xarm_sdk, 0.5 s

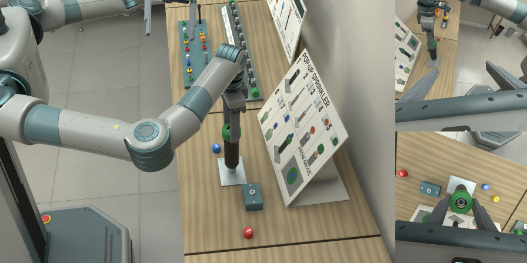R 683 -185 173, 0 0 -100, -14 99 0, 56. L 537 93 351, -11 -81 -58, -95 -9 31, 128. Camera 522 -1356 1258, 4 74 -67, 99 -10 -5
right.set_servo_cartesian([683.3, -184.7, 173.3, -179.8, -0.2, -171.9])
right.set_gripper_position(374)
left.set_servo_cartesian([536.8, 93.4, 350.9, 152.0, -49.1, -62.5])
left.set_gripper_position(850)

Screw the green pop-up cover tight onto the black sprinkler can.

right.set_servo_cartesian([682.8, -185.4, 155.7, -179.9, -0.2, -171.9])
right.set_gripper_position(334)
left.set_servo_cartesian([536.7, 93.4, 350.9, 152.1, -49.1, -62.5])
